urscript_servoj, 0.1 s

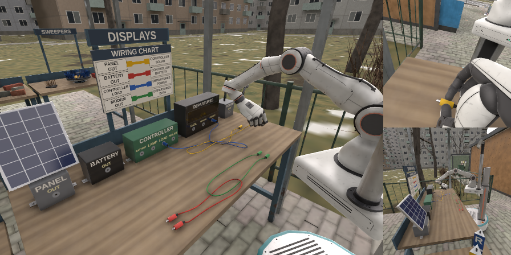R joints -16 60 63 -60 118 151, 635 29 48, 12 -40 -91, -95 -31 1, 1, tips 25 50 154, 26 80 156, 9 63 90, -14 60 80, -31 59 72. Torso joints 536. Base. Camera -317 756 594, 85 -27 -44, -30 -95 -1
servoj([-0.2775, 1.0457, 1.1074, -1.0558, 2.0587, 2.6441])
rq_move(254)
set_thumb([0.025, 0.050, 0.154])
set_index([0.026, 0.080, 0.156])
set_middle([0.009, 0.063, 0.090])
set_ring([-0.014, 0.060, 0.080])
set_little([-0.031, 0.059, 0.072])
set_torso([0.536])
set_base([0.000, 0.000, 0.0000])

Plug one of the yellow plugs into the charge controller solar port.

servoj([-0.2785, 1.0471, 1.1063, -1.0583, 2.0612, 2.6447])
rq_move(255)
set_thumb([0.025, 0.053, 0.153])
set_index([0.026, 0.077, 0.155])
set_middle([0.009, 0.064, 0.089])
set_ring([-0.015, 0.060, 0.080])
set_little([-0.030, 0.059, 0.072])
set_base([0.000, 0.000, -0.0002])
